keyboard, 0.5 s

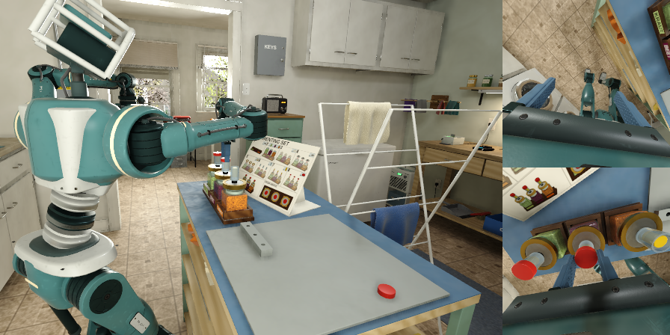R -97 263 1147, 0 100 0, 36 0 -93, 39. L -493 182 1179, 0 100 0, 87 0 -49, 110. Base. Camera 469, 1 25 97, 100 -3 0

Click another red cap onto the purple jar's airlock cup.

R> f11 x39
